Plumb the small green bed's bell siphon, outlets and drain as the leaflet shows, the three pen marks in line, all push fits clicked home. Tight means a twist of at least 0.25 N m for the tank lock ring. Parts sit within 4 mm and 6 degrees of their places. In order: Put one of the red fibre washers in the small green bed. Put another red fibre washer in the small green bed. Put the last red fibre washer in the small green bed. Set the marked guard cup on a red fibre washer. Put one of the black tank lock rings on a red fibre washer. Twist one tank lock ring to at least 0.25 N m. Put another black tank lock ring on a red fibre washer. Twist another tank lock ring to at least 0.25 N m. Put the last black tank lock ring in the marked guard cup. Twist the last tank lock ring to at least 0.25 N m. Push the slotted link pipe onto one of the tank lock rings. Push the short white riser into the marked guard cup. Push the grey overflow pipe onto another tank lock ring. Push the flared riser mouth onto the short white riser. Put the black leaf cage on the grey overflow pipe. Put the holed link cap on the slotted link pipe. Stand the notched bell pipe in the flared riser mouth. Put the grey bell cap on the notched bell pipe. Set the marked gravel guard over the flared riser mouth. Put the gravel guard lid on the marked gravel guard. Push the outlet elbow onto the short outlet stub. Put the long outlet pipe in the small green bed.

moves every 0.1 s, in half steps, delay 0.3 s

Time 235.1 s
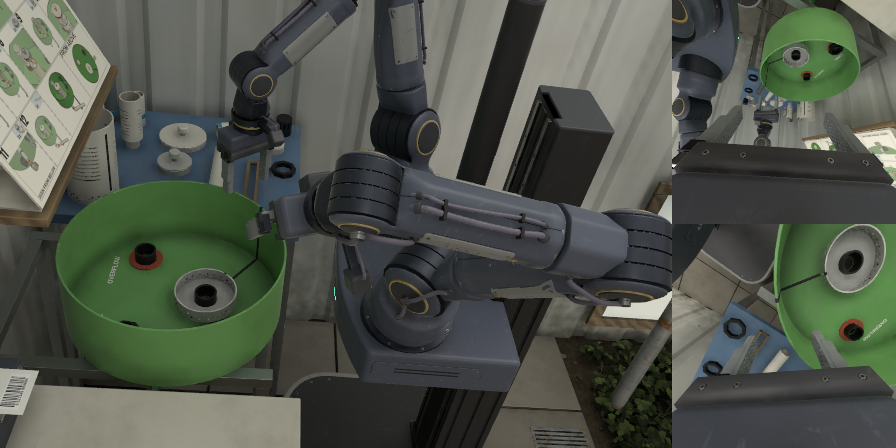C539 R488702531500600500429500430074e542592561 L508644430474573563408500462110e600616396

R544572566500470500500
R534586551500472500500
R523594537502472499500
R516592525502474499500
R508574515500484500500
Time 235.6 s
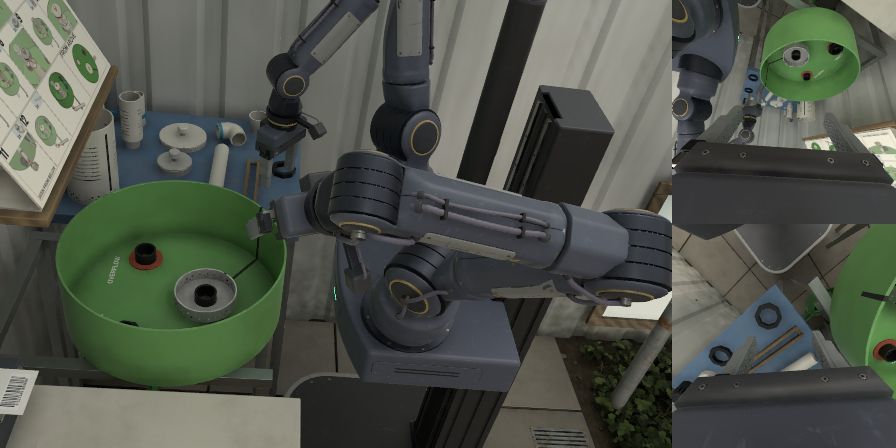C539 R502716551499600499450499413074e542594566 L508644430474573563408500461110e600616396

R506552508499492502500
R503526503
R502506501
hold
hold
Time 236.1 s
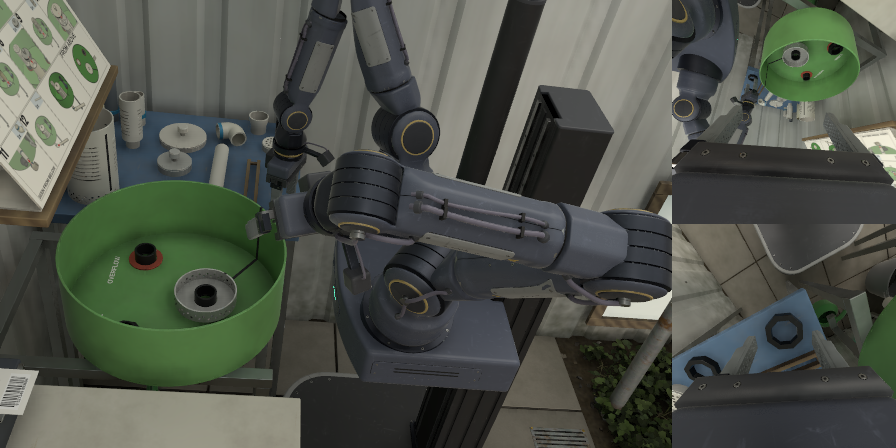C539 R505736556500600500465500406074e520601561 L507644430474573563408500461110e600616396

hold
hold
R498500499
hold
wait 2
R502512501
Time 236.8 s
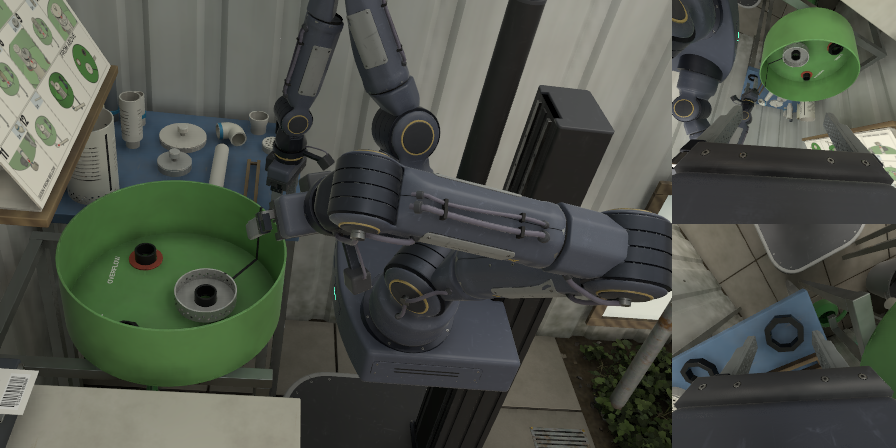C539 R504736556500600500465500406074e520601561 L508644430474573563408500461110e600616396

R500524500
R499528502
R499524502
R502514501
hold
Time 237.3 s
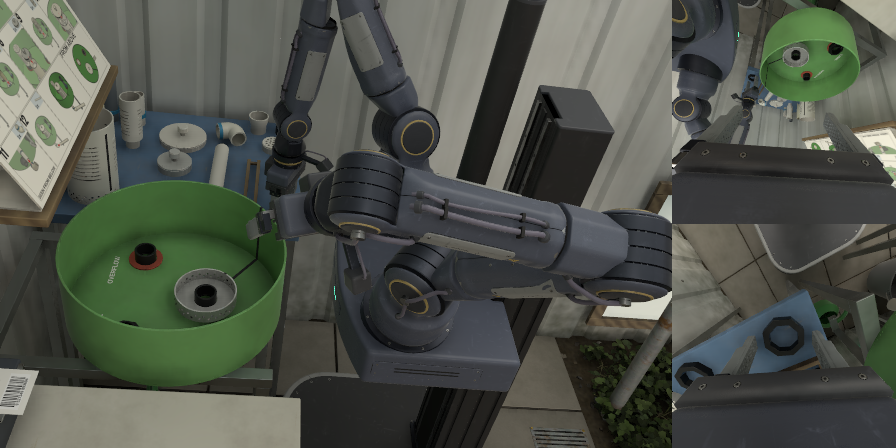C539 R504740556500600500465500406074e514604559 L508644430474573563408500461110e600616396

hold
hold
R501500502501500498468
hold
hold
hold
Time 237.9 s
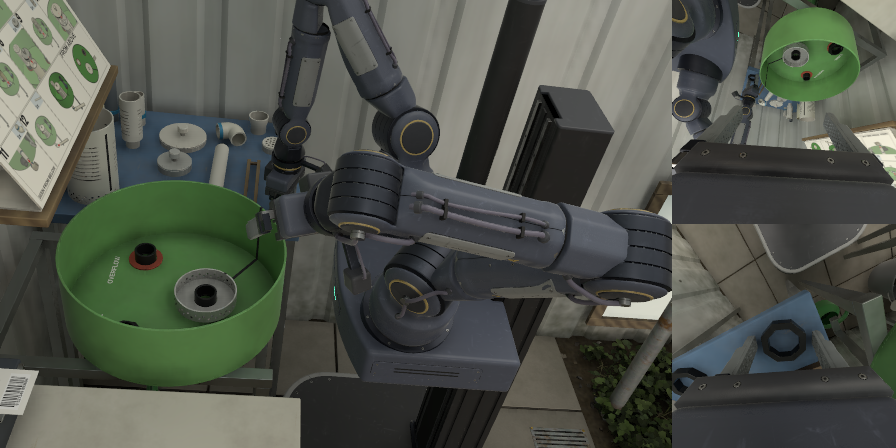C539 R504742556500600500465500406074e512606558 L508644430474573563408500461110e600616396

hold
hold
R498488499499496502500
R495466496499492502500
R488448490500484500500
